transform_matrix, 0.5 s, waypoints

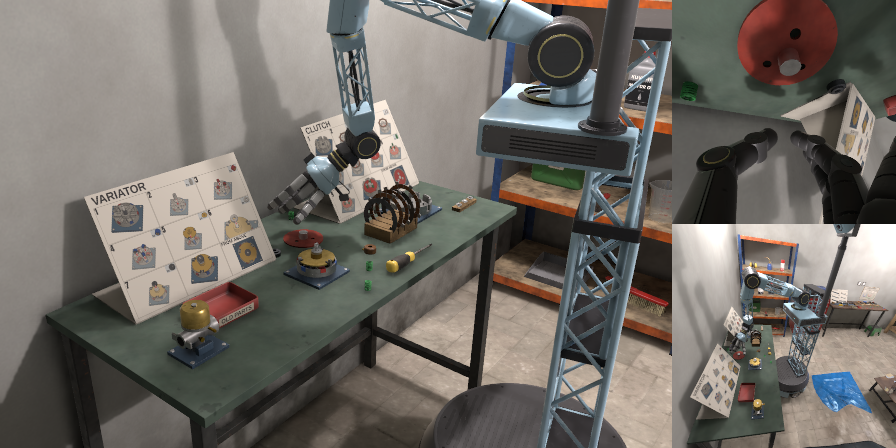R 725 62 96, 63 45 -63, -44 88 18, 16, tips 0 -21 176, 30 134 148, 0 19 178, -30 41 188. Camera -128 1570 832, 38 -82 -42, -91 -42 0
matrix: -0.638 -0.444 0.629 0.725 -0.168 0.877 0.450 0.062 -0.752 0.181 -0.634 0.096; gripper: 0.016; thumb: 0.000 -0.021 0.176; index: 0.030 0.134 0.148; middle: 0.000 0.019 0.178; ring: -0.030 0.041 0.188

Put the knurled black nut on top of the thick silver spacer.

matrix: -0.831 -0.138 0.539 0.688 0.139 0.887 0.441 0.084 -0.539 0.441 -0.718 0.109; index: 0.030 0.133 0.148
